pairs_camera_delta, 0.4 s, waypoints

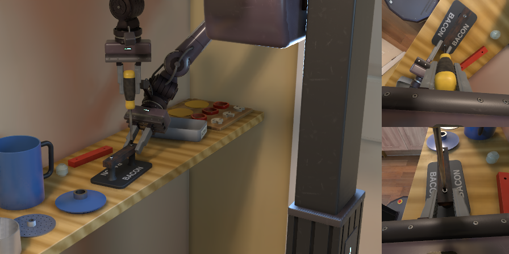R -149 53 1632, -35 78 -52, -91 -15 39, 25. L -153 -96 1574, 0 94 33, -100 2 -5, 28. Base. Camera 1500, 1 -94 -33

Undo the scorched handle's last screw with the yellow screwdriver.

R: position x=+0 y=+0 z=+0 grip=-24 | L: position x=+0 y=-5 z=-2 rotation rx=-0.1 ry=+25.4 rz=+9.5 grip=-28 | base forward=+0 left=+0 turn_left=+0.0
